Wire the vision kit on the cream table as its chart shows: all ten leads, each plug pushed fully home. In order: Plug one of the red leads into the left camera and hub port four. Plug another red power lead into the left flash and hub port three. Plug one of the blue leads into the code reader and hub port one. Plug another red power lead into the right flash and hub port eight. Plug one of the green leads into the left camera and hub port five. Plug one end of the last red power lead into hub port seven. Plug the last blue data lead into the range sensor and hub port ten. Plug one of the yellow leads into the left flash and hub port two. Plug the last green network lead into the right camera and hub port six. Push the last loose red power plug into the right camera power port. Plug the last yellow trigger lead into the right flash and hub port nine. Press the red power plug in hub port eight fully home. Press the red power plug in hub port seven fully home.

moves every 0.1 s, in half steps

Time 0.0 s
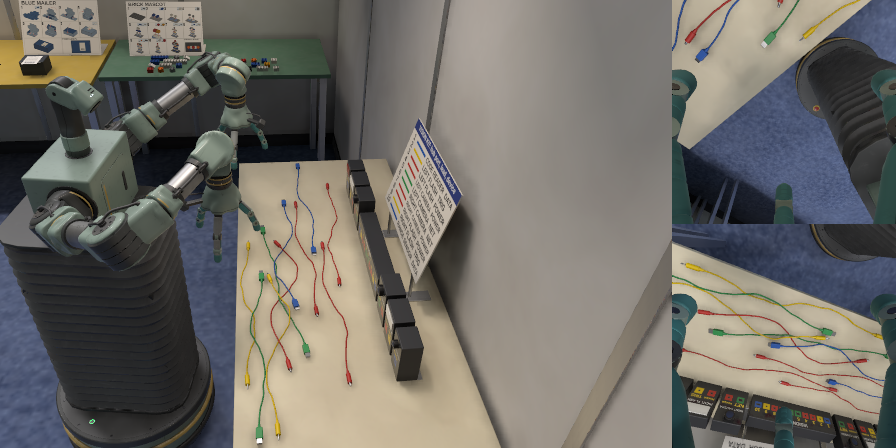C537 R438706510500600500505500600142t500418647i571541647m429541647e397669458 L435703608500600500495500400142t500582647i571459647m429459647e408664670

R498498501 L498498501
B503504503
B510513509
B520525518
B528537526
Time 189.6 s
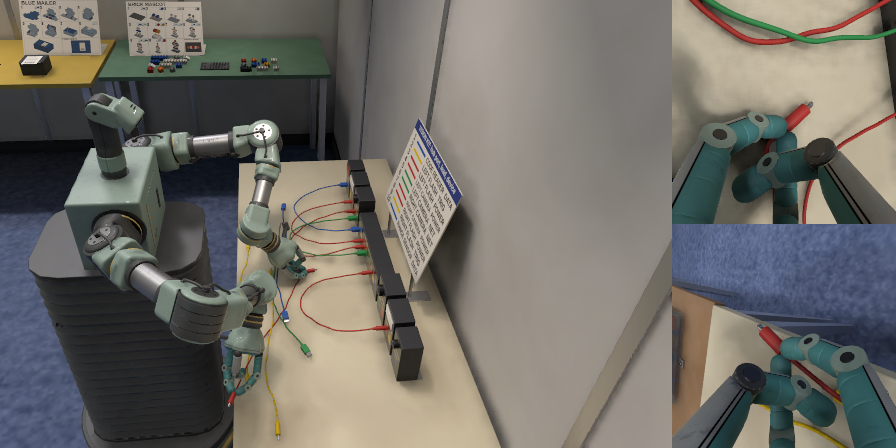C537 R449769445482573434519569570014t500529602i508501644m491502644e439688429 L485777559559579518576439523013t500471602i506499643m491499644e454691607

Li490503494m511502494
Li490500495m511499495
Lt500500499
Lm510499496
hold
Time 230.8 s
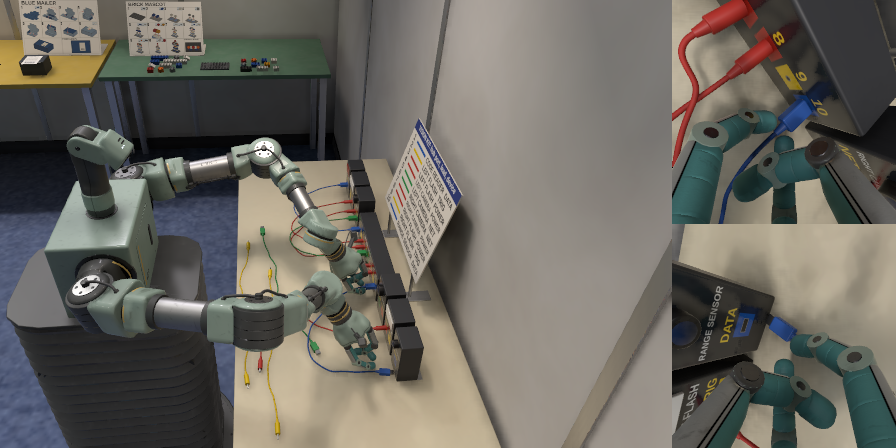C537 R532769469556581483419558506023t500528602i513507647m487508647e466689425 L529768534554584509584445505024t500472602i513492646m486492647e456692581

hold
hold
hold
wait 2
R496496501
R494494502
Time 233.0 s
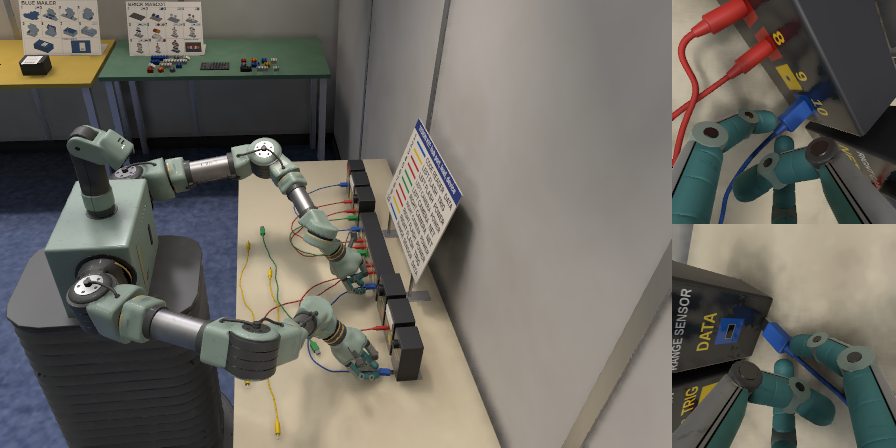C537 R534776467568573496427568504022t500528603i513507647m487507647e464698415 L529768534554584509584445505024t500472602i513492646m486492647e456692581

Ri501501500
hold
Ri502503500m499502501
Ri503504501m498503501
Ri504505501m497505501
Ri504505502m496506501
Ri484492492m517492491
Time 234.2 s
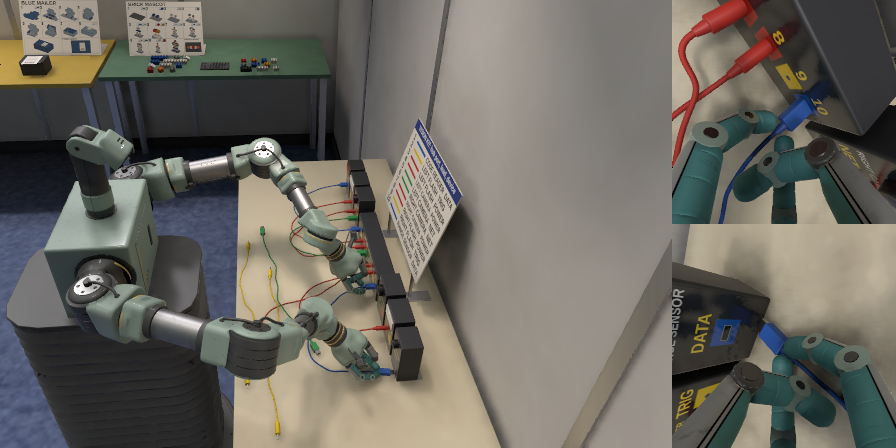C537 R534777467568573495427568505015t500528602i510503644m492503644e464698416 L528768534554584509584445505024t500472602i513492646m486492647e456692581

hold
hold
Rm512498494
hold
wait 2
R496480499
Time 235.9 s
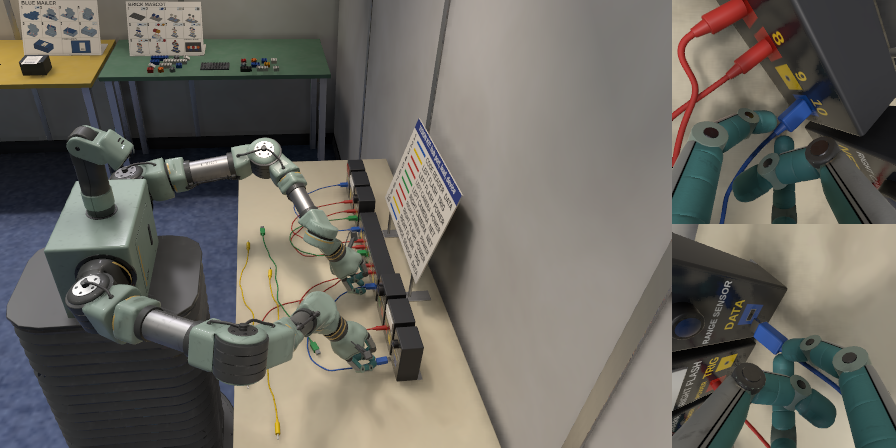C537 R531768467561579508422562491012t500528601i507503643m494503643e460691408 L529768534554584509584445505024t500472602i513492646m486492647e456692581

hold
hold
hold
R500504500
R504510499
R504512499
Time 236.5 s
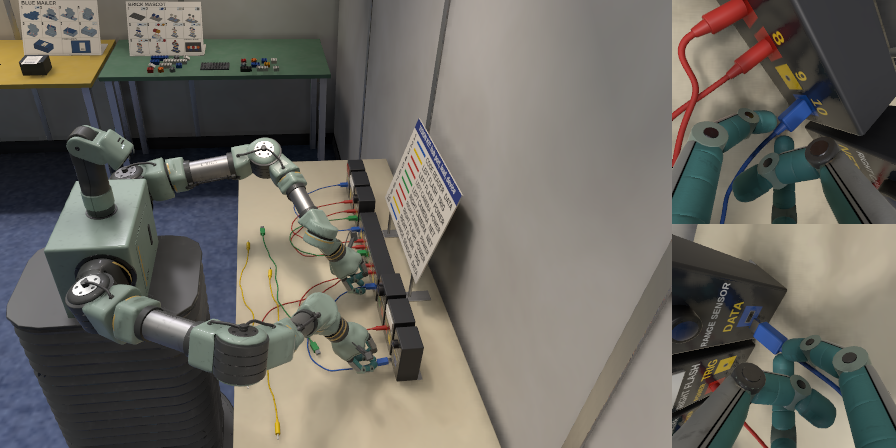C537 R531769467561579509422562491012t500528601i508503643m494503643e460692408 L529768534554584509584445505024t500472602i513492646m486492647e456692581

R504506501e506500513
R505500503e507498515
R507498502e507498515
R508496504e506502511
R507496502499500503500e505504509
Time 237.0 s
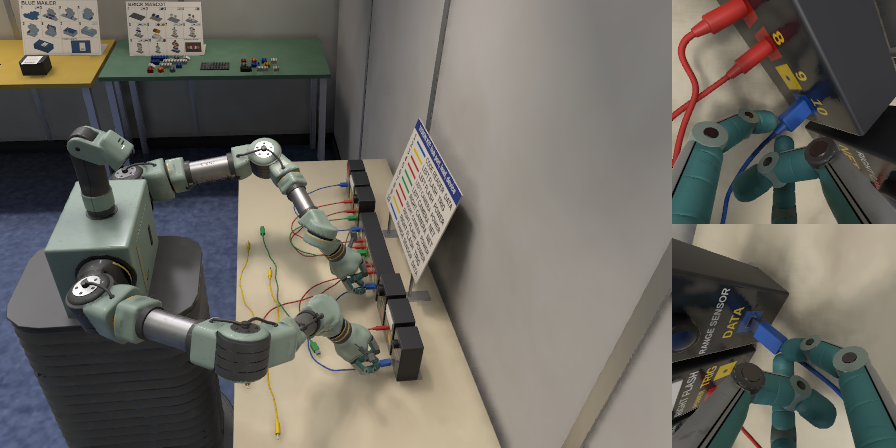C537 R533770467561579509422562491013t500528601i508503643m494503643e461692410 L529768534554584509584445505024t500472602i513492646m486492647e456692581

R507490502504502511500e506498511
R507482502508504518500
R505480503510504518500
R503484503
R505490503
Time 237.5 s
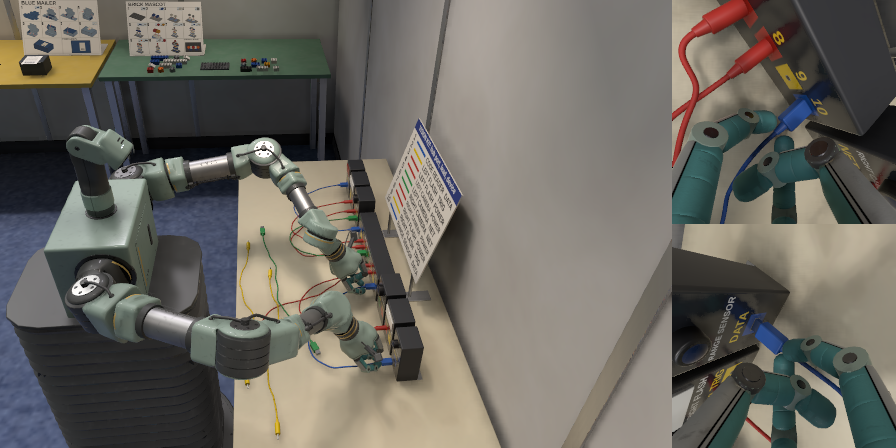C537 R534768467554584511416554495013t500528601i507503643m494504643e461690411 L528768534554584509584445505023t500472602i513492646m486492647e456692581

R509492501
R513492502
R513492502
R513492502
Ri489494493
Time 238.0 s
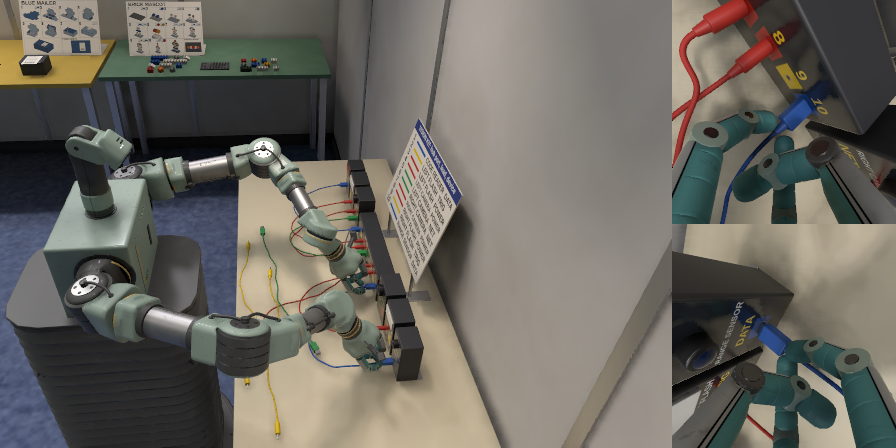C537 R535767467553584511416554495015t500528601i507506644m494507644e461690411 L528768534554584509584445505024t500472602i513492646m486492647e456692581

Rt500500501m510494494
hold
hold
R512494505t500500501
R516494505
R523492505
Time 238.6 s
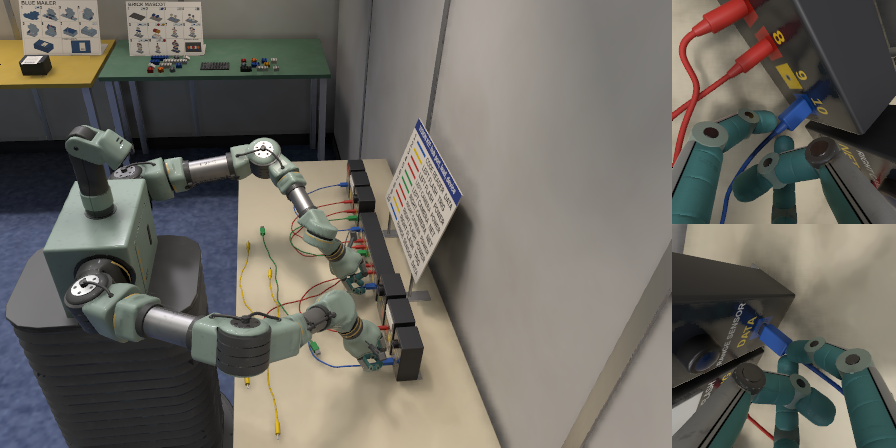C537 R536767467552584511415553495016t500528602i508508644m494508644e462690412 L528768534554584509584445505024t500472602i513492646m486492647e456692581

R525492507
R529492505
R527492504
Rt500500499i491492494
Rm508491495
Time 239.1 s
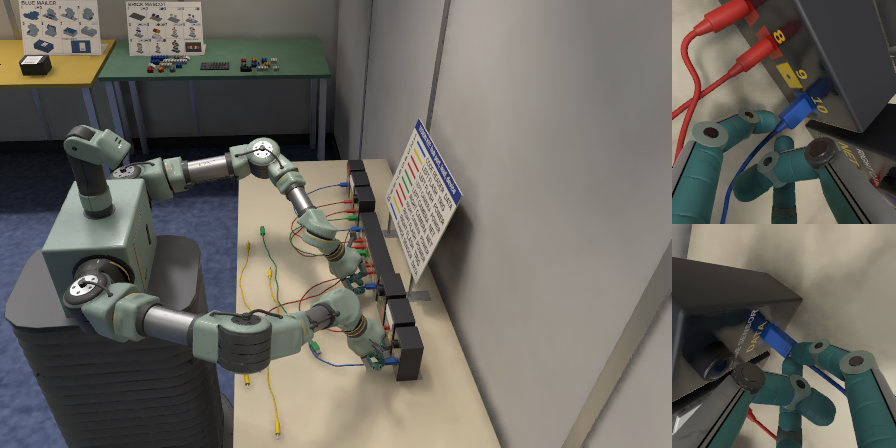C537 R538767468552585511415553495021t500528602i508512645m494512645e462691414 L528768534554584509584445505023t500472602i513492646m486492647e456692581

Rt500500501i491490494
R520498502t500500501
R518498503
Ri493491496
R511500503
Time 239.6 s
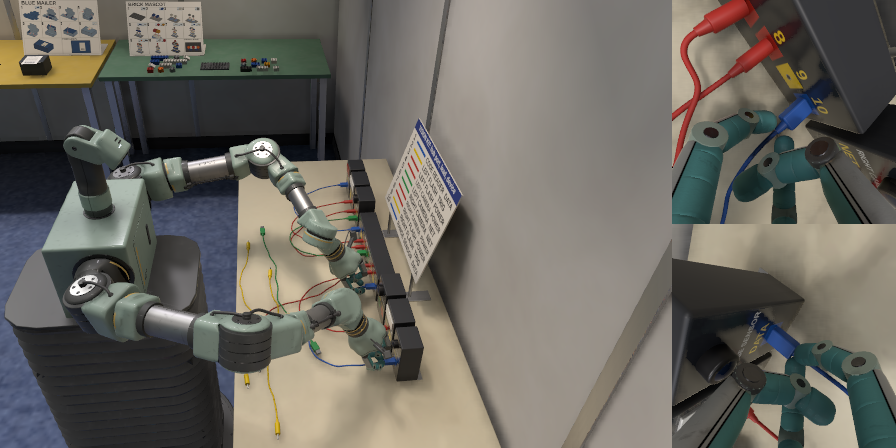C537 R538766468552585511415552495024t500528603i508514645m495514645e463691414 L528768534554584509584445505024t500472602i513492646m486492647e456693581

R503502501
R494506500
R487506500
R487506498t500500499
Rm507493495
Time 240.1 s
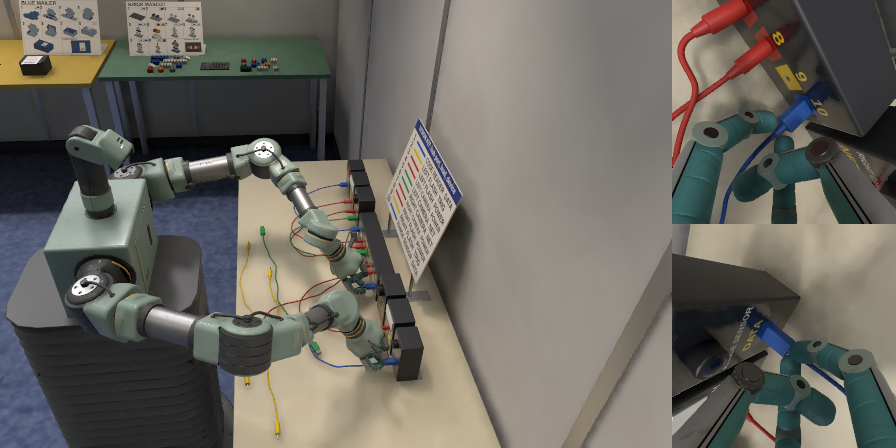C537 R537767468553584511416553495018t500528602i508509644m495509644e462691413 L529768534554584509584446505024t500472602i513492646m486492647e456692581

Ri493497497m507495496
Rt500500501
Ri494498497
Ri494497497m507496496
Rt500500499i506504500m493504500
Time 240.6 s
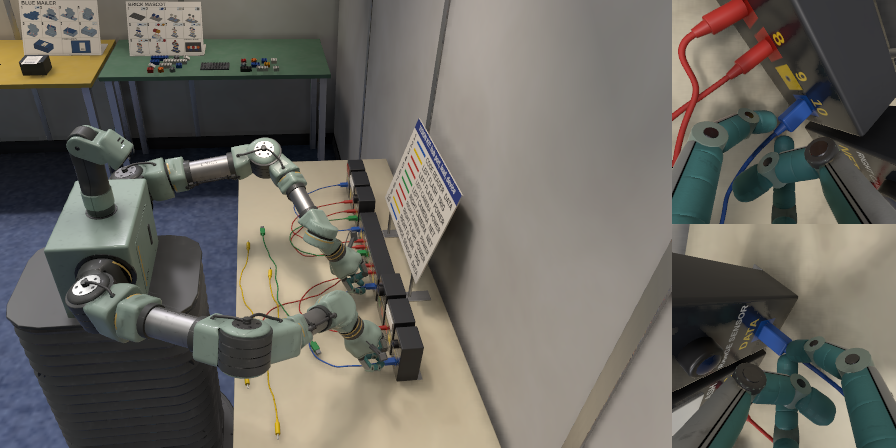C537 R537768468553584511416554495016t500528603i508506644m494507644e462691412 L529768534554584509584445505024t500472602i513492646m486492647e456692581

Rt500500498i508505499m492505499
Ri508506499m492506499
Ri506503500m492505500
Ri501499502m497500502
Rt500500501i498497503m500497503
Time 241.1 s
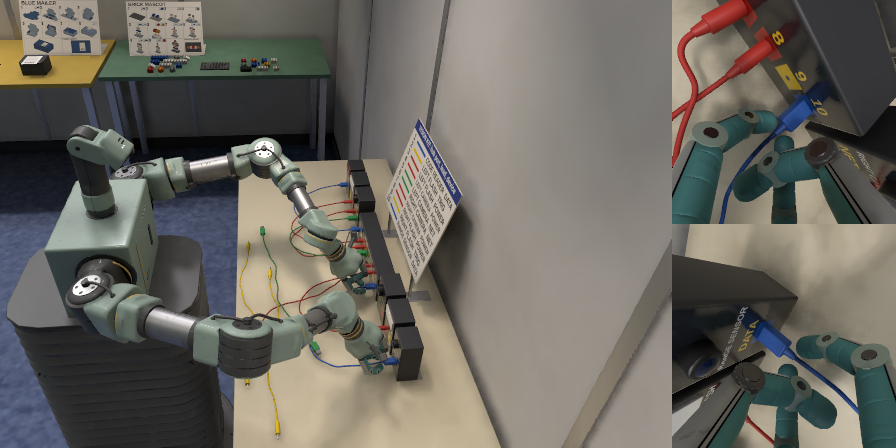C537 R537768467553584511416554495029t500529601i516511644m485512644e462691412 L529768534554584509584445505023t500472602i513492646m486492647e456692581

Rt500500502
Rm502497501
hold
hold
Rm500499501
hold
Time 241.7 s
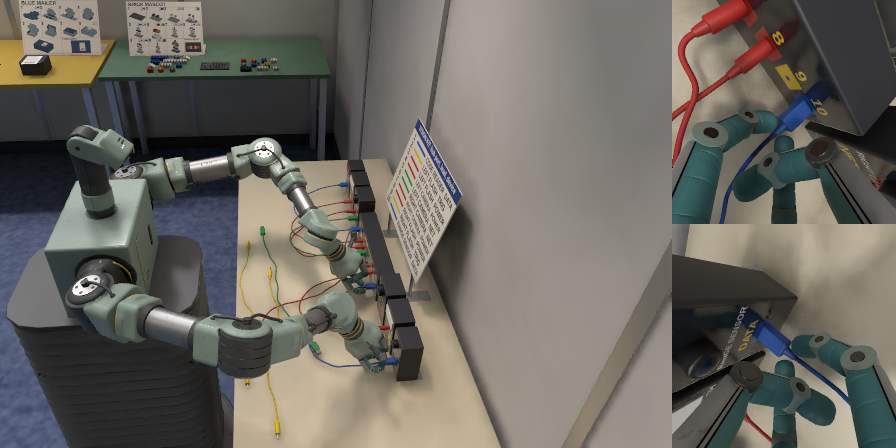C537 R537768467553584511416554495024t500529603i513508646m487508646e462691412 L529768534554584509584445505024t500472602i513492646m486492647e456692581

hold
R487478500 L487480500
R475460500 L477460499
R456438493499508498500e482454485 L456438500499492498500
R439430488497516497500 L437430501501484496500
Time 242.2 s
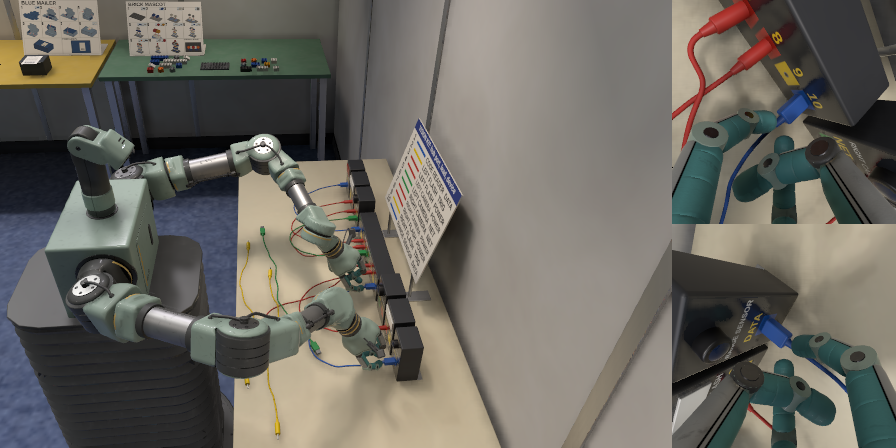C537 R534764467554584511416554496024t500529603i513508646m486508647e460688410 L526764534554584509584445505024t500472602i513492646m486492647e455688582

R428438479494528496500 L425438503502472493500
R424452474493538492500 L422452506503462491500
R428468471493546492500 L423468508503454491500
R431478470493550490500 L425478509503450489500
R434482471493550490500 L427482509503450489500
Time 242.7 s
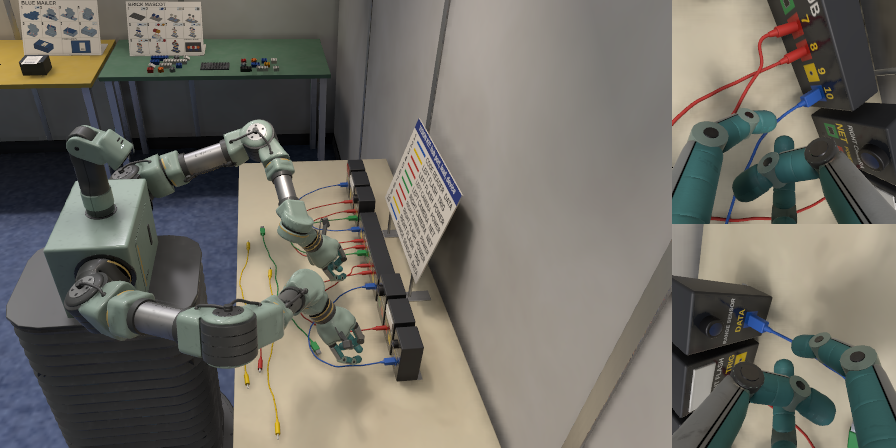C537 R521755462558581494420558514024t500528603i513508646m486508647e456678408 L512755535555580523577440524024t500472602i513492646m486492647e453678580

R432484472491550490500 L428484511503448489500
R432484472491550490500e507466540 L426484511503450489500
R432484472491552490500 L426484511503448489500e500476454
R431486470493552492500 L426488511501450491500e499480458
R431490470496552493500 L426490511500448494500
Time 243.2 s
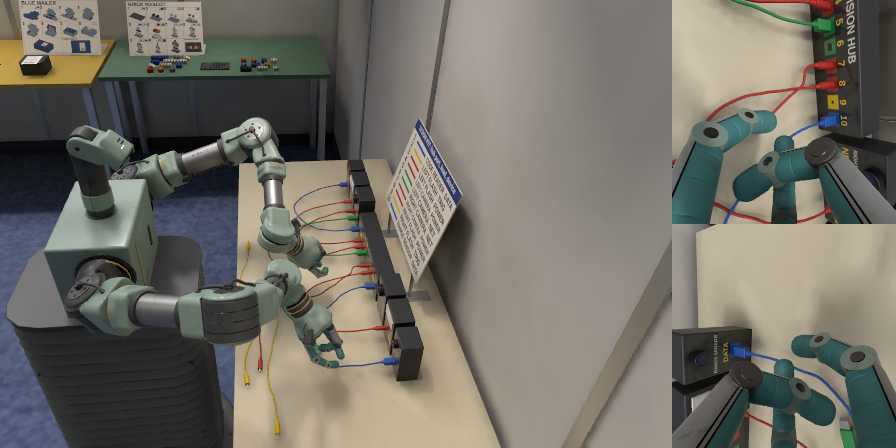C537 R508752455557576470433565536024t500529603i513508646m486508647e457672414 L498752538550575543559434547023t500472602i513492646m486492647e452672572

R431494468497552497500 L427496513499448496500
R433500467499552498500 L427500513497448497500
R433502469501552502500 L428504513496450499500
R435506468503552503500 L428506513494450500500
R433508469506550504500 L428510513492450502500
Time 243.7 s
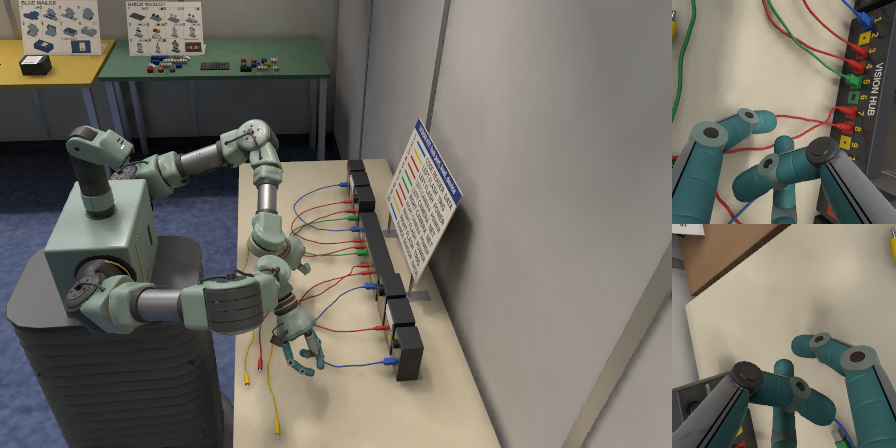C537 R494752448544576452450565557024t500529603i513508646m486508647e458670418 L483752541534576556538435565024t500472602i513492646m486492647e453672568

R435512468508550504500 L428510513492450502500
R435512468508550506500 L430512512493450504500
R435512468508552506500 L430512512493450504500
R435514468508552506500 L431516514491450505500
R437520468506550506500 L432520516490452503500
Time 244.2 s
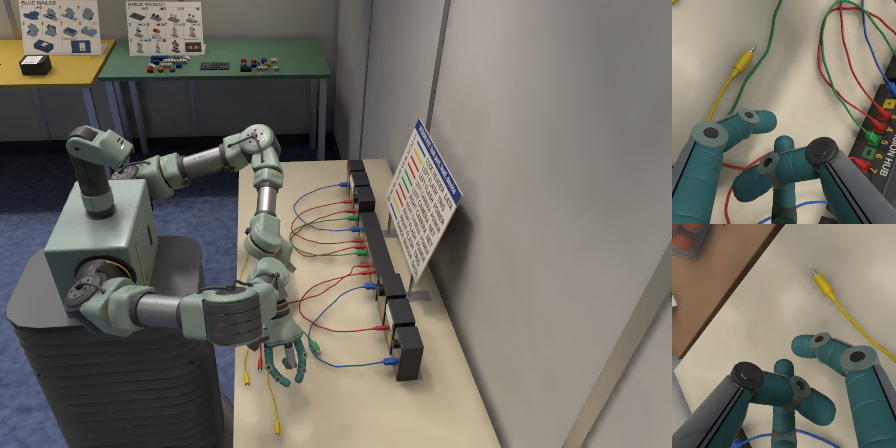C537 R483755442526579445468561573024t500528603i513508646m486508647e457674413 L471755543515579560517438577024t500472602i513492646m486492647e454677570

R445532472506544504500 L437532514492458502500
R455542477505534503500 L449544512494466502500
R470548485503522501500 L467550509496478501500
R483546493 L482548504
R494532500 L492532502
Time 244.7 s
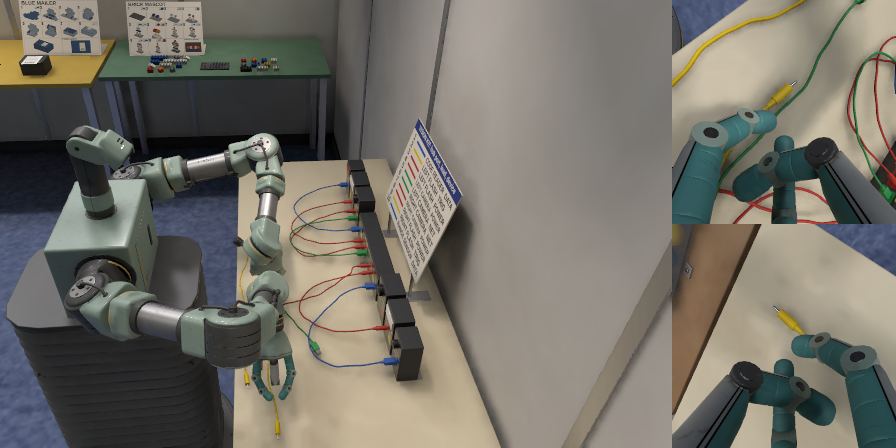C537 R473763436509582443487558581024t500528603i513508646m486508647e458682409 L460763545499582558498442582023t500472602i513492646m486492647e456687575

hold
hold
R496498501 L498500501
hold
hold
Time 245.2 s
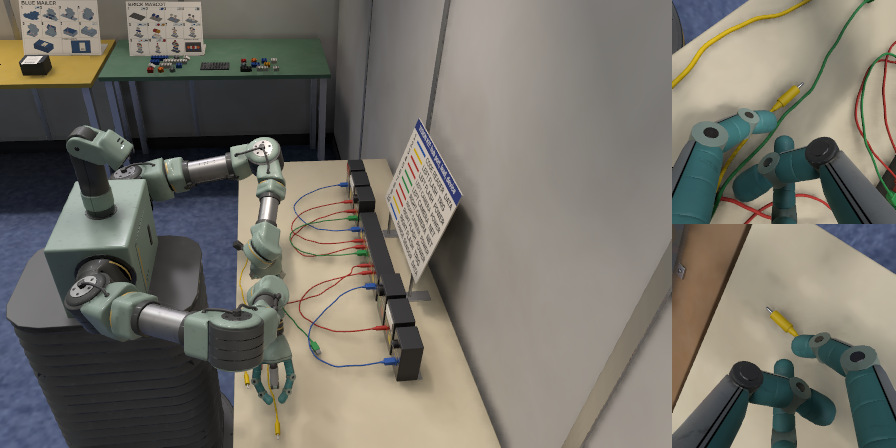C537 R473766437509582443487558581024t500529603i513508646m486508647e459684409 L460766545499582558498442582023t500472602i513492646m486492647e456689575

hold
R501512497487502498500 L499512509513498500500
R504528492476504497500 L497528518523498501500
R503542489473504496500 L498542526526498502500
R503544489480504496500 L498546532520498502500
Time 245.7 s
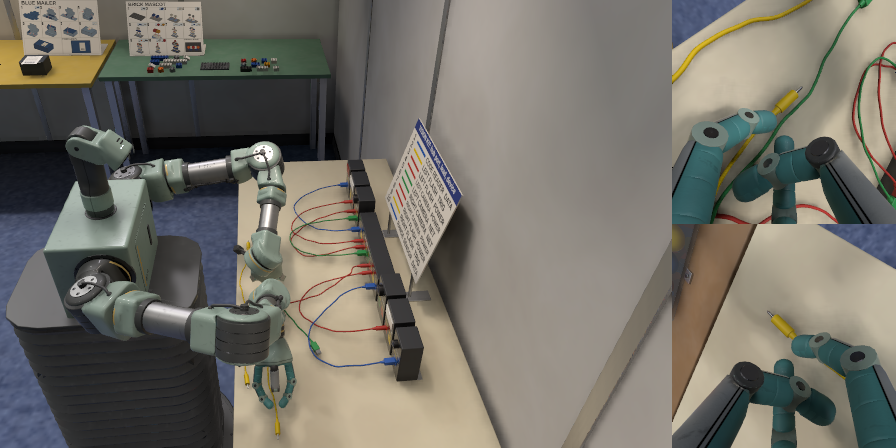C537 R473769435509576436489565575024t500529603i513508646m486508647e462686415 L460769547498576565497435576024t500472602i513492646m486492647e457690570

R499532492 L497540530
R498518494 L496532527
R497506497 L492518520502498499500
R499502498 L485510513500494500500
R499500498 L478504505500486500500
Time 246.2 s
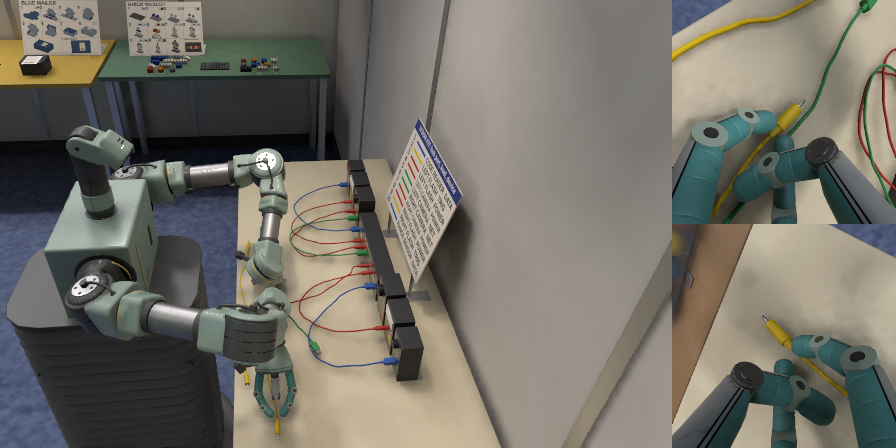C537 R473774434509573432491568572024t500528603i513508646m486508647e464689417 L459775551496573568497432573024t500472602i513492646m486492647e458695571

R499500498 L471500501500476500500
R499500498 L466498498500468500500
R497500499 L463498497500464500500
R497500499 L468498498500466500500
R497500499 L474498498500474500500
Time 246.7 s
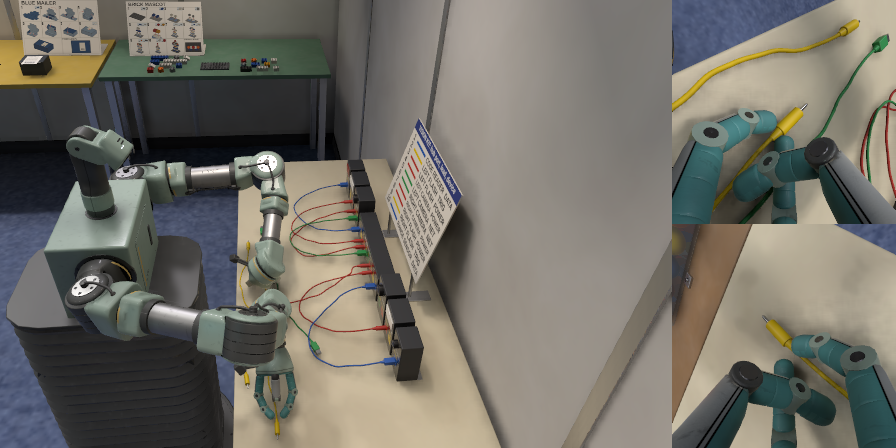C537 R474774433509573432491568573024t500529603i513508646m486508647e463690416 L453776551483573566483432571023t500472602i513492646m486492647e458699574

L483498499500482500500
hold
R498498501
hold
hold
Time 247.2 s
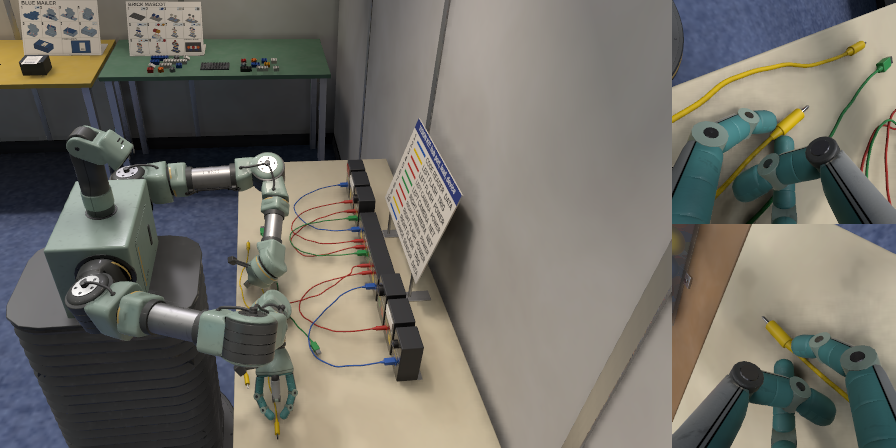C537 R474775433509573432490568573024t500529603i513508646m486508647e463690416 L451776551478573565477432569024t500472602i513492646m486492647e458700575

R497500497 L500498500499510498500
R498504492 L500500500499516498500
R498506488 L500502500500522500500
R498508486 L499502503500520500500
R498508488 L497504505500516500500
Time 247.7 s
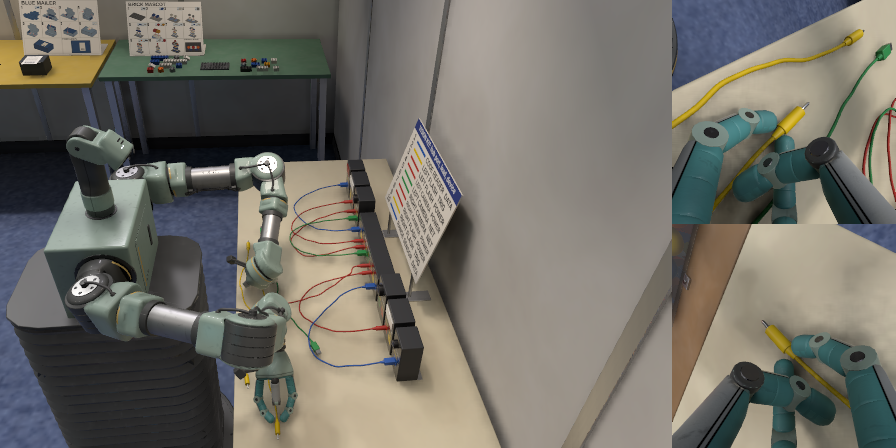C537 R474776431509573432490568573024t500529603i513508646m486508647e463691415 L451776551484573566484432571023t500472602i513492646m486493646e458699573

R499506492 L498506507i500500501m501499500
Ri501500501m500501500
Ri502501502m499503500 L497504505i502498502m500497501
Ri503502504m498505501 Li503496503m499495502
Ri503504504m497507502 Li504493503m497493503
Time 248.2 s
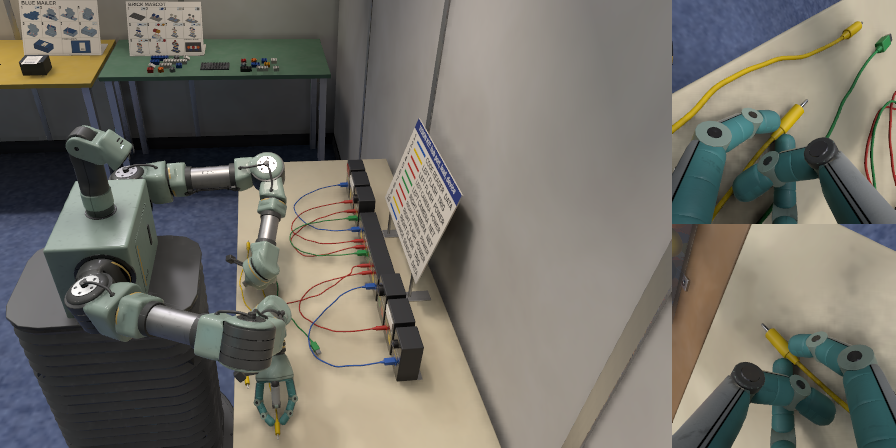C537 R474776430509573432491568573021t500528603i513505646m488506646e463691414 L451776551487573567486432572020t500472602i512495646m488494646e458699573

Ri504507504m496509502 Li505491503m496491504
R498502501i505510503m496510503
hold
Lt500500498i502498500m498498500
Rt500500499i501503500m499500502 Li489505495m511506495
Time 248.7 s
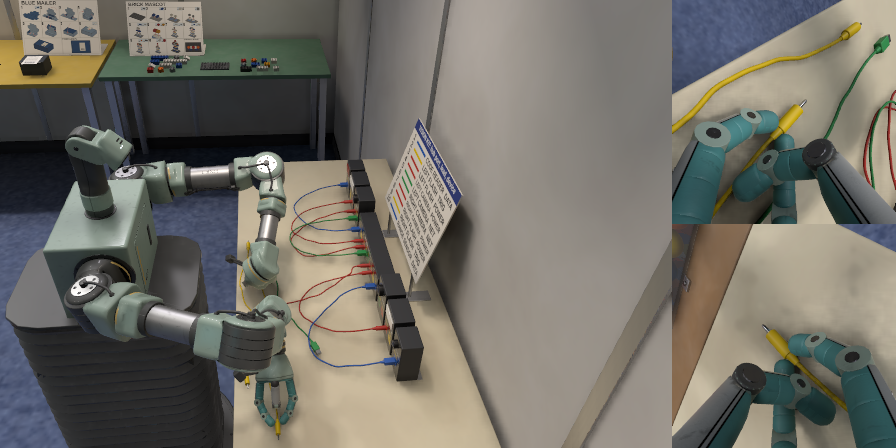C537 R474776430509573432491568572022t500528603i512506647m487508646e463691414 L451776551487573567486432572021t500472602i513493646m488493646e458699573

Rt500500498i502504499 Lt500500499i483509490m517509490
Ri503506499m498501503 Lm516508491
Ri503509500m497504504 Lt500500501i488504493m512504493
Rt500500501i504510502m495507504 Lt500500502i489501495m511501494
Ri504511504m493510504 Li489500495
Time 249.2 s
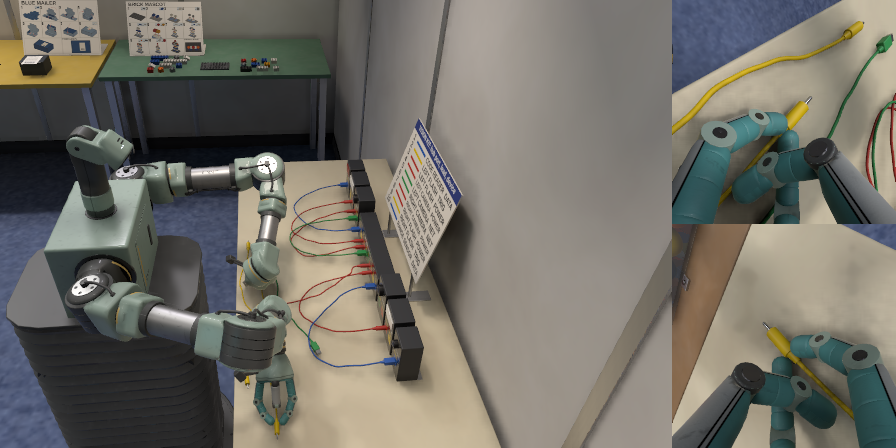C537 R474776430509573432491568572022t500529601i513508644m488505647e463691414 L451777551487573567487432572014t500472602i508499644m492500644e458700573

Lt500500501m511500495
hold
Ri501499502m499503499
Ri502498503m498504498
Ri501496503m498506498
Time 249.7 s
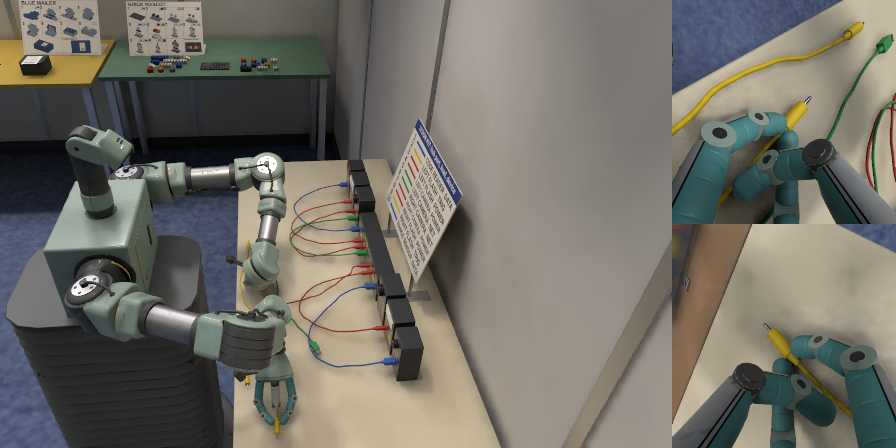C537 R474776430509573432491568572022t500528602i512508645m487506647e463691414 L451777551487573567487432572014t500472603i508499644m492499644e458700573

Rt500500499i501498503m498507499
Ri502503503m497509502
Ri503508503m497509505
hold
R497500503 L501498496
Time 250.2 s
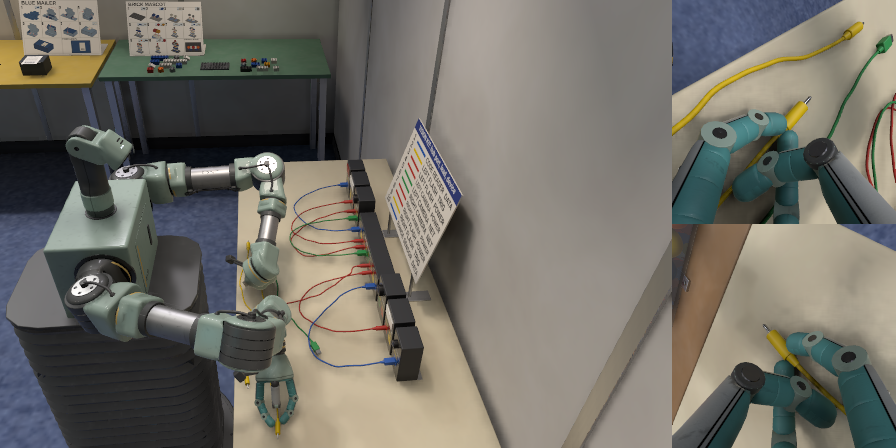C537 R474776430509573432491568572022t500529601i512504648m487508645e463691414 L451777551487573567486432572014t500472603i508499644m492499644e458699573

R498502507t500500501i502507498m499500503 L502498487
R498504507i505511499m498500503 L503498482
R498504507i505512498m498501503
Ri505513500m497505504
Rt500500499i505513503m495508504 L497498499
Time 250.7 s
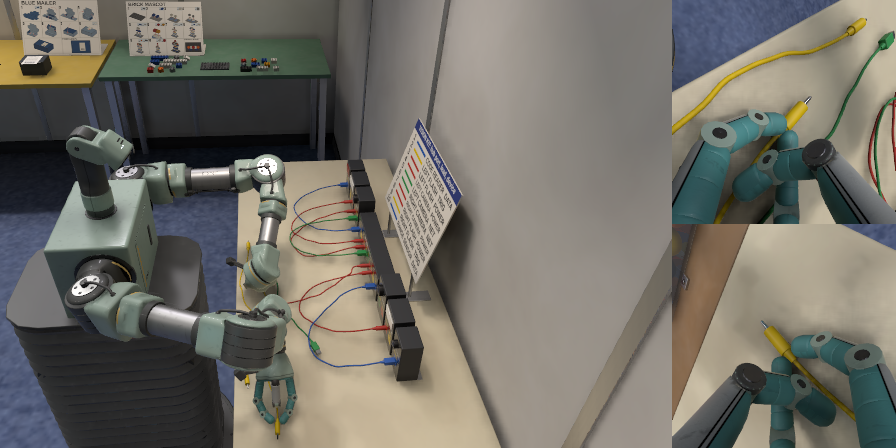C537 R474776431509573432491568572022t500529602i514508643m488504647e463691415 L452777549487573567487432572014t500472603i508499644m492499644e458700571

Ri502511505m494511503
hold
Ri492494500m512496493
Rt500500501i488490495m518492489
Ri488490494m517492490
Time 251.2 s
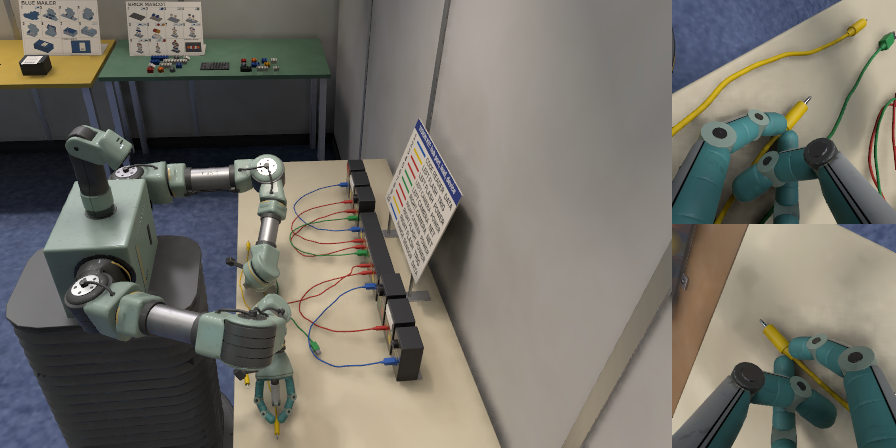C537 R474776431509573432490568572019t500529601i511507645m491505646e463692415 L452777549487573567486432572014t500472603i508499644m492499644e458700571

Rm511496493
Rm509500496
Ri490496495m509501496
Rt500500499i489495495
Rm508501496
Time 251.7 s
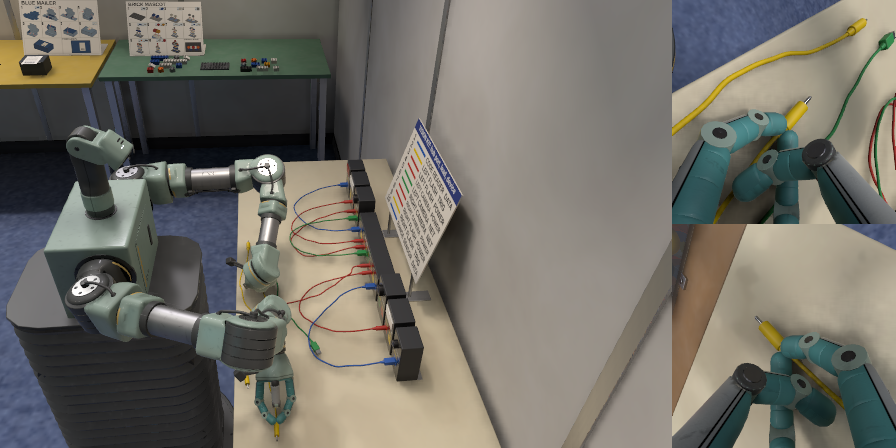C537 R474777431509573432490568573012t500529602i509500644m495501643e463692415 L452777549487573567487432572014t500472603i508499644m492499644e458700571

Rm509500496
Ri490497496
hold
hold
hold
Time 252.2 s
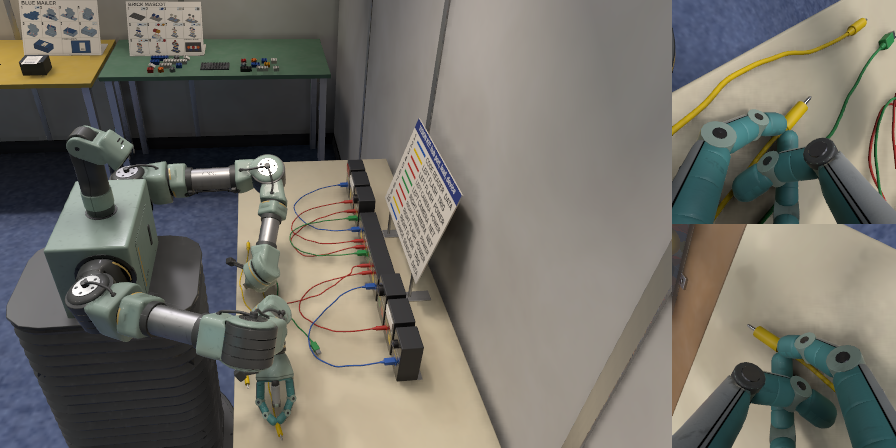C537 R474777431509573432490568573012t500529601i508498645m495501643e463692415 L452777549487573567487432572014t500472603i508499644m492499644e458700571

Rt500500501i510506501m491505501
Ri508505500m491505500
Ri508505499m491504499
Rt500500499i507505501m492504501
Ri502503502m496503503
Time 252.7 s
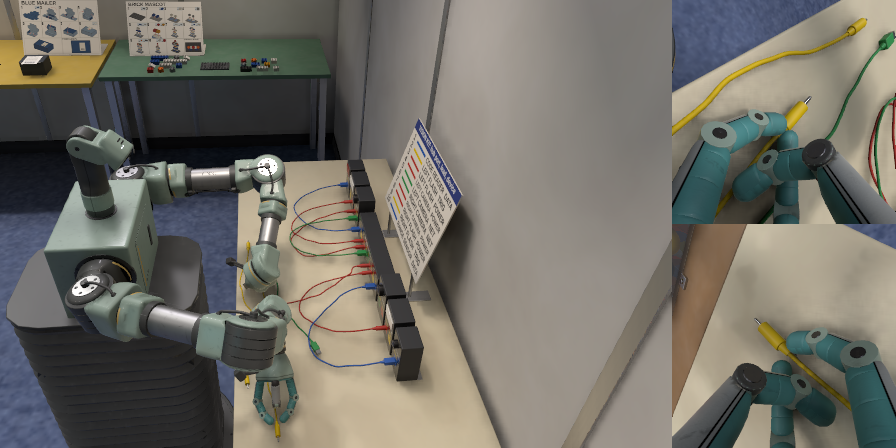C537 R474777431509573432490568573024t500529602i516503644m486505643e463692415 L452777549487573567487432572014t500472603i508499644m492499644e458700571

Ri500502502m499502504
Ri497501502m503501503
Ri496501502m505501502
Rt500500501i495502502m505503502
Rm503505502
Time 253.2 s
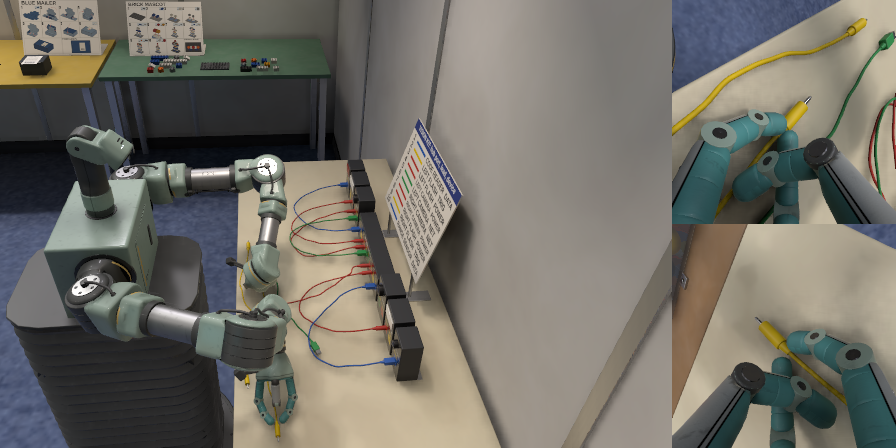C537 R474777431509573432491568573020t500529601i514503647m489504646e463691415 L452777549487573567487432572014t500472603i508499644m492499644e458700571

Ri498504501m500507502
Rt500500501i501505500m496509501
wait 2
R498502501
R498504501
hold
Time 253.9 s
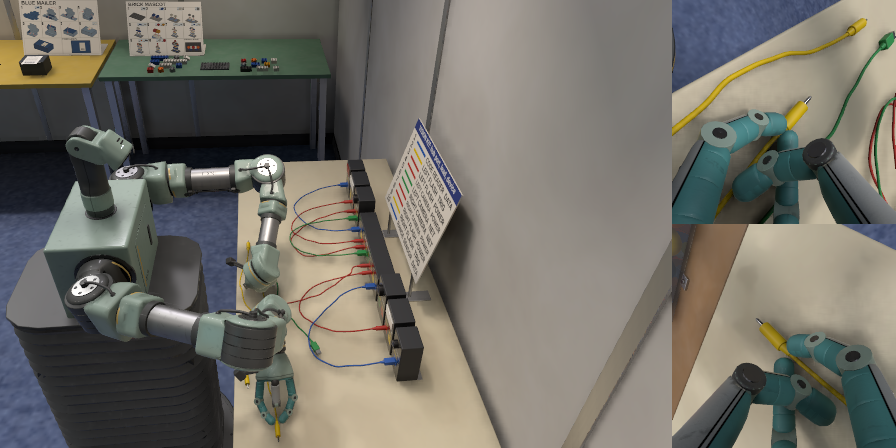C537 R474777431509573432491568572020t500529603i512505646m490506645e463691415 L452777549487573567487432572014t500472603i508499644m492499644e458700571

hold
R500504494
R500504487
R500504485i504500501m496501501
Ri507500501m493500502
Ri509499501m489500503
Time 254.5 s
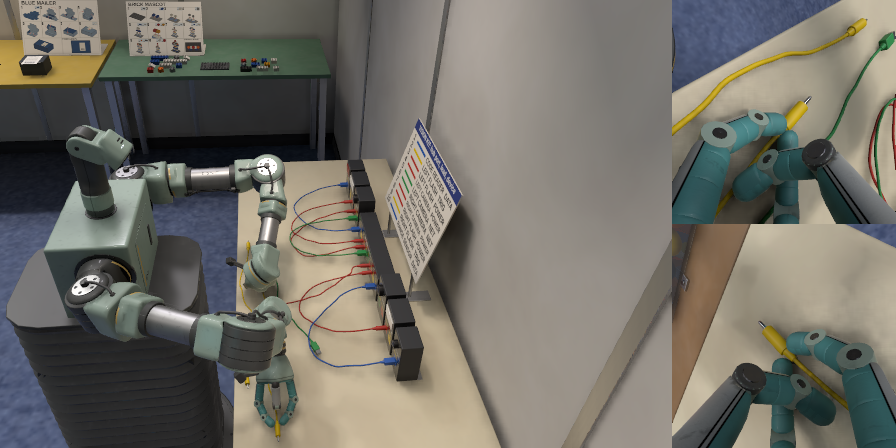C537 R474777430509573432491568573021t500529603i514503646m489505644e463692414 L452777549487573567486432572014t500472603i508499644m492499644e458700571

R499502496t500500498i510501501m488502504
Rt500499498i508504502m490506505
Ri503507503m493509505
Ri481500495m517499496
Rm518499495
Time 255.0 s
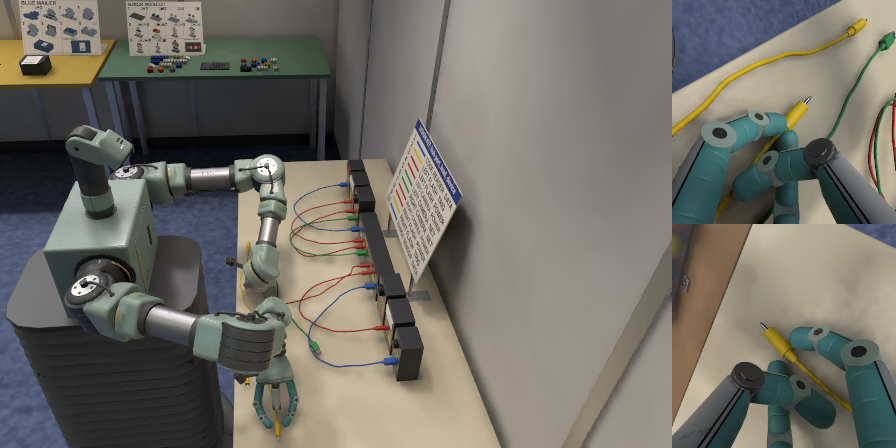C537 R474777429509573432491568573020t500528601i513504645m487503645e462691414 L452777549487573567486432572014t500472603i508499644m492499644e458700571

Rt500500501i484499495
Ri496502500m505503500
Rt500501502m503504501
Ri497502500
Rm502504501
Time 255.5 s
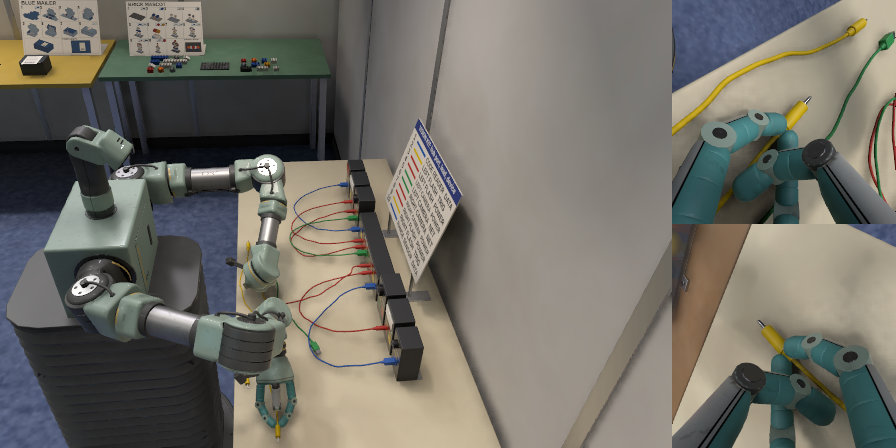C537 R474777429509573432491568572016t500528603i510503645m491502645e463692414 L452777549487573567486432572014t500472603i508499644m492499644e458700571

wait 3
R496484501 L497480499
R497464503e496470499 L499462498
R497438503500498500500e489448499 L499436496500502500500
R497416509500494500500i495500498m506500498 L499418498500504500500
R499400523500488500500i495500498m506499498 L502404512500512500500
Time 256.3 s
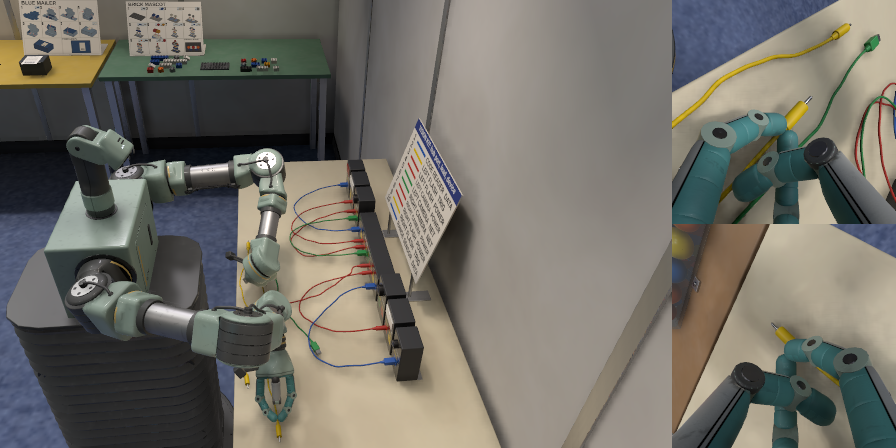C537 R474770430510573433490568573015t500529603i507505644m493506646e461685413 L452770548488573567487432572014t500472603i508498644m492499644e458694571

R501396542501480502500 L510400530500520500500
R509412573501476502500 L523416564500524500500
R514434601501476502500t500500498 L534438594498526501500
R518456620498478501500t500499498 L544458616498524501500
R520468626498478501500 L546470624498524501500
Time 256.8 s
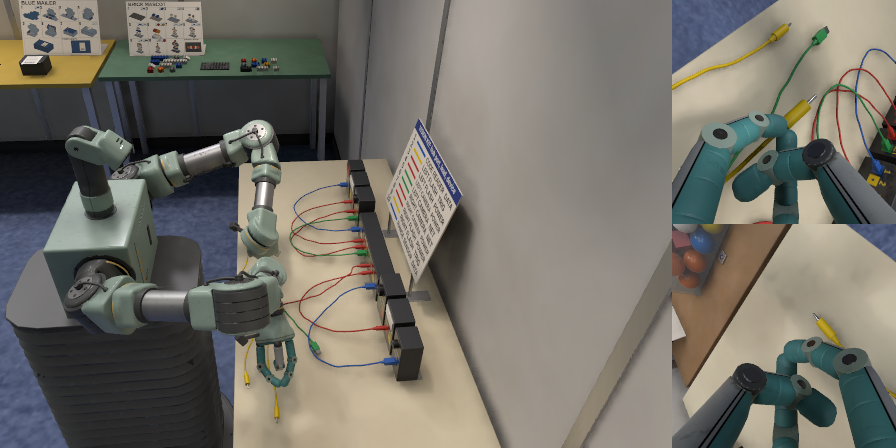C537 R476755443519574435479568571014t500529601i507505644m494506646e461673423 L457755560497574567498433574012t500472603i507498643m493499644e452677582

R519474618500480500500 L544474616500522500500
R515478606502482499500 L538478605500520500500
R512482591502484499500t500500501 L531480589500516500500
R511484579500486500500 L526482576500514500500
R510486564501488502500t500501501 L522486562500512500500
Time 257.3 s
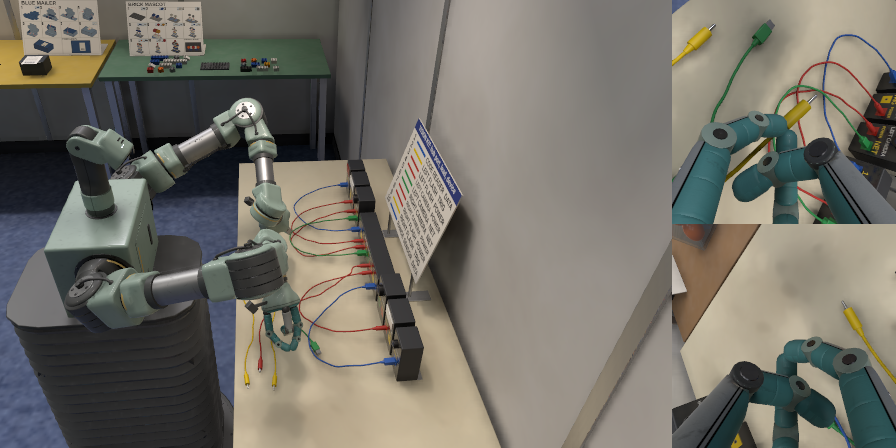C537 R480751463526574437471568568014t500528601i507505644m494506646e464671441 L465751579505574567507433574013t500472603i507498644m493499644e443670598

R508488550 L518488549502510499500
R504492532502494499500 L510492532
Rt500500499 L505492515
hold
R499498498500500500500
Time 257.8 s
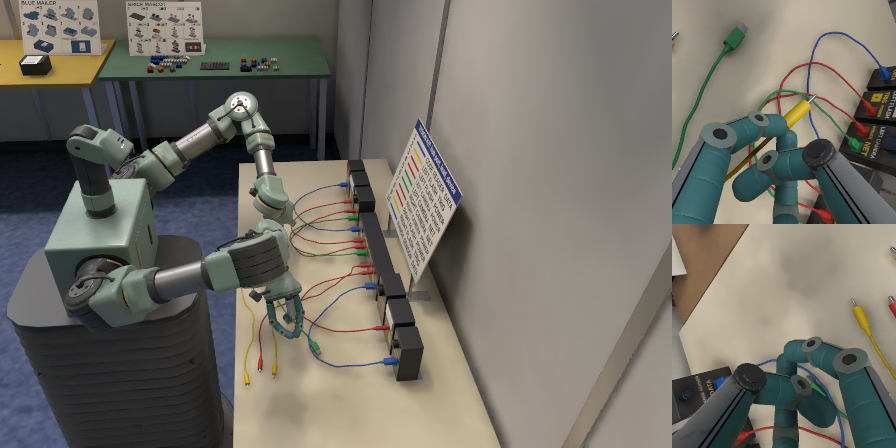C537 R482749471529574439468567566014t500529601i507505644m494506646e465670446 L468749588509574567511433573013t500472603i507498644m493499644e439668603

hold
hold
R497498499t500500501
hold
Rt500500501
R497498497 L499498496
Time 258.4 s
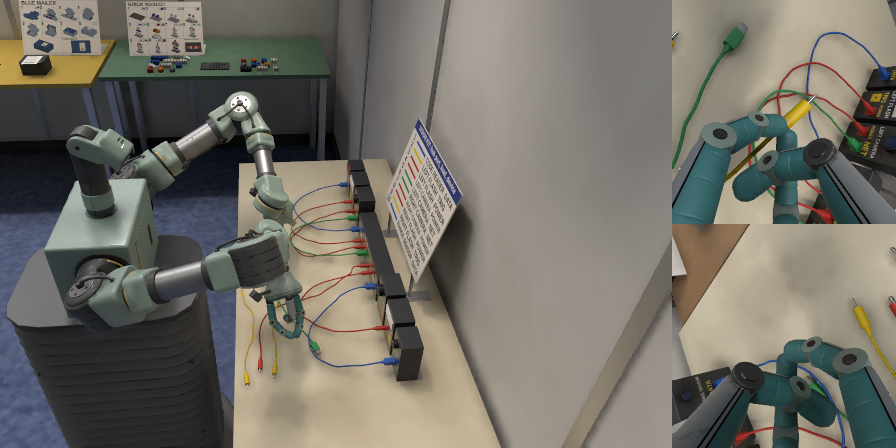C537 R482749471528574439468567566014t500529602i507505644m494506646e465670447 L468749587508574567511433573013t500472603i507498644m493499644e439668603

hold
Rt500500499 L499498496
hold
hold
hold
